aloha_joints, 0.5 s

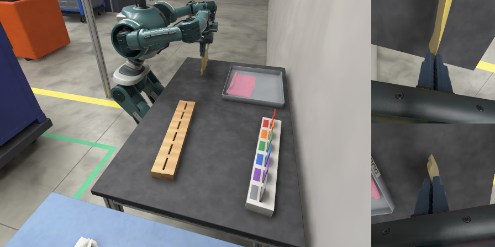R joints 103 5 -91 100 -77 88 2, 344 68 149, 0 0 -100, -100 -6 0, 2. L joints 83 73 -69 131 98 -102 -28, 332 281 147, 1 0 -100, -100 -6 -1, 2. Torso joints 319. Base. Camera 615 -1196 654, -22 75 -62, 96 28 0
[1.457, 1.272, -1.207, 2.280, 1.705, -1.780, -0.495, 0.02, 1.799, 0.079, -1.586, 1.750, -1.347, 1.529, 0.031, 0.02, 0.319, 0.000, 0.000, 0.000]

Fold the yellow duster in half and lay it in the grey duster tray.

[1.543, 1.050, -1.214, 2.064, 1.592, -1.807, -0.519, 0.03, 1.862, 0.152, -1.600, 1.624, -1.405, 1.556, -0.149, 0.00, 0.318, 0.000, 0.000, 0.000]
